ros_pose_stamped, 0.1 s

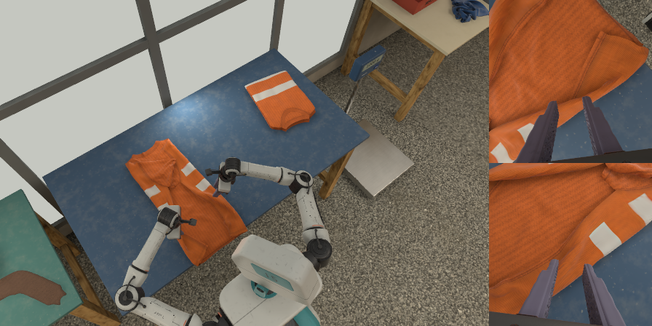R 564 -122 110, 20 22 -95, 78 -62 3, 36. L 503 105 118, 13 -15 -98, -82 54 -19, 36. Base. Camera -85 249 1684, 38 -31 -87, -59 -80 3
right_pose: {position: {x: 0.5635, y: -0.1218, z: 0.1098}, orientation: {x: -0.889, y: -0.432, z: -0.140, w: 0.053}}
right_gripper: {position: 0.0360}
left_pose: {position: {x: 0.5030, y: 0.1045, z: 0.1178}, orientation: {x: -0.471, y: 0.876, z: -0.099, w: 0.021}}
left_gripper: {position: 0.0363}
base: {forward: 0.0000, left: 0.0000, turn_left: 0.000}

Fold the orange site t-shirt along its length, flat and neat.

right_pose: {position: {x: 0.5584, y: -0.1155, z: 0.1030}, orientation: {x: -0.922, y: -0.365, z: -0.119, w: 0.044}}
right_gripper: {position: 0.0390}
left_pose: {position: {x: 0.4909, y: 0.0984, z: 0.1078}, orientation: {x: -0.418, y: 0.904, z: -0.080, w: 0.046}}
